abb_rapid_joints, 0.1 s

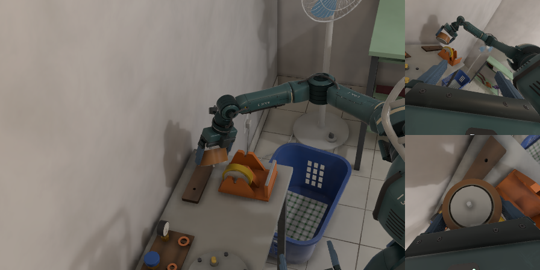R joints 77 53 -77 71 -97 71 71, 604 -373 142, 31 12 -94, -77 -55 -33, 101. L joints 8 43 -3 129 -61 62 -32, 343 105 292, 7 -100 -7, -94 -9 32, 110. Torso joints 406. Base. Camera 461 837 1408, 10 -72 -69, -99 -5 -9
T_ROB_R: MoveAbsJ [76.9,53.3,-76.7,71.0,-96.6,70.5,71.4], vmax, fine, tool0;
T_ROB_R: g_MoveTo 101.1;
T_ROB_L: MoveAbsJ [7.6,43.3,-3.4,128.7,-61.4,61.7,-31.8], vmax, fine, tool0;
T_ROB_L: g_MoveTo 110.0;
Set_torso [406.4];
Set_base [0.0,0.0,0.0];

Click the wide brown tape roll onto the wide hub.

T_ROB_R: MoveAbsJ [76.0,56.3,-73.6,71.6,-90.9,74.3,74.8], vmax, fine, tool0;
T_ROB_R: g_MoveTo 85.9;
T_ROB_L: MoveAbsJ [7.5,43.4,-3.3,128.7,-61.3,61.7,-31.9], vmax, fine, tool0;
